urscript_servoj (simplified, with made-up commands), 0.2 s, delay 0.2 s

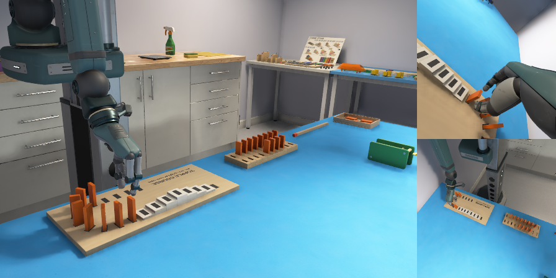R joints -85 52 119 -30 -5, 90 506 89, 5 4 -100, 2 100 4, 17, tips 15 24 125, 15 70 126, 6 43 74. Torso joints 722. Base. Camera 465 1127 433, -67 -67 -31, -71 70 2
servoj([-1.4876, 0.9028, 2.0720, -0.5216, -0.0786])
rq_move(209)
set_thumb([0.015, 0.024, 0.125])
set_index([0.015, 0.070, 0.126])
set_middle([0.006, 0.043, 0.074])
set_torso([0.722])
set_base([0.000, 0.000, 0.0000])

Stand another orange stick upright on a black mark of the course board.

servoj([-1.4879, 0.8522, 2.2800, -0.6554, -0.0777])
set_index([0.015, 0.069, 0.126])
set_middle([0.006, 0.043, 0.075])
